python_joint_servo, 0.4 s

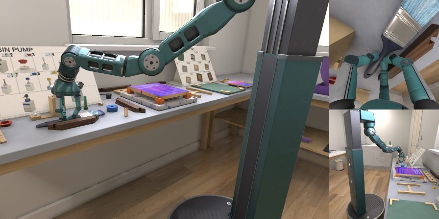R joints -3 45 54 -24 -71 -130, 661 8 776, 1 11 -99, -73 67 7, 7, tips 0 -24 151, 5 3 148, -5 3 149. Torso joints 590. Base. Camera 291 794 1086, 0 -95 -31, -100 -1 5
arm.servo_j([-0.057, 0.779, 0.938, -0.411, -1.231, -2.267])
arm.gripper.move(0.007)
arm.move_thumb(0.000, -0.024, 0.151)
arm.move_index(0.005, 0.003, 0.148)
arm.move_middle(-0.005, 0.003, 0.149)
torso.move(0.590)
base.move(0.000, 0.000, 0.000)

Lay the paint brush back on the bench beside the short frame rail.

arm.servo_j([-0.057, 0.778, 0.936, -0.411, -1.228, -2.266])
arm.gripper.move(0.032)
arm.move_thumb(0.000, -0.041, 0.149)
arm.move_index(0.014, 0.008, 0.152)
arm.move_middle(-0.013, 0.008, 0.152)
